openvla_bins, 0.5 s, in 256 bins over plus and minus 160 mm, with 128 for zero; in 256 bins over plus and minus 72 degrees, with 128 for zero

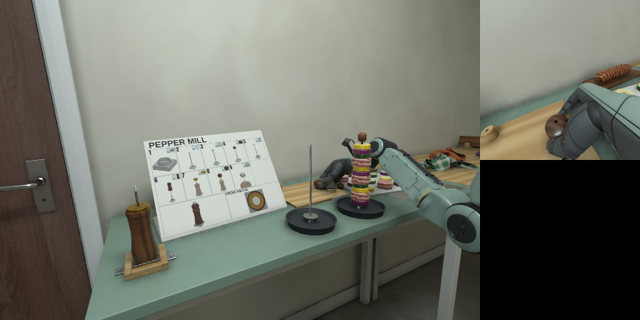R 337 91 958, -64 70 30, 24 -19 95, 32, tips 20 21 149, 19 91 151, 8 52 89, -13 49 79. Base. Camera 325, -6 -98 -19

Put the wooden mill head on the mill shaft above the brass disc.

127 117 125 128 128 128 33 129 140 126 129 116 126 128 128 123 128 128 124 128 128 128
